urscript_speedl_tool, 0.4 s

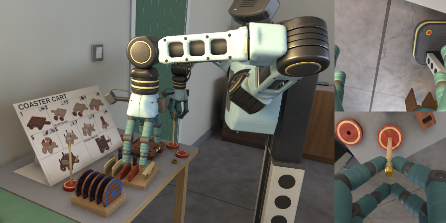R 67 383 1216, 0 100 0, -55 0 83, 3, tips 19 -10 130, 19 9 130, -19 6 129, -19 -5 129. L -41 269 597, 0 100 0, 20 0 98, 112, tips 19 66 131, 19 -66 131, -19 -66 131, -19 66 131. Base. Camera 533, 2 28 96, 100 -5 0

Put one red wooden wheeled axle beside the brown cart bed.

speedl(in_tool([0.000, 0.001, 0.007, 0.00, 0.00, 0.00]), a=5) # right
rq_move(255) # right
set_thumb([0.000, -0.017, 0.007]) # right
set_index([0.000, 0.026, 0.014]) # right
set_middle([0.000, 0.018, 0.010]) # right
set_ring([0.000, -0.019, 0.011]) # right
speedl(in_tool([0.000, 0.000, 0.000, 0.00, 0.00, 0.00]), a=5) # left
rq_move(0) # left
set_thumb([0.000, 0.000, 0.000]) # left
set_index([0.000, 0.000, 0.000]) # left
set_middle([0.000, 0.000, 0.000]) # left
set_ring([0.000, 0.000, 0.000]) # left
set_base([0.000, 0.000, 0.000])
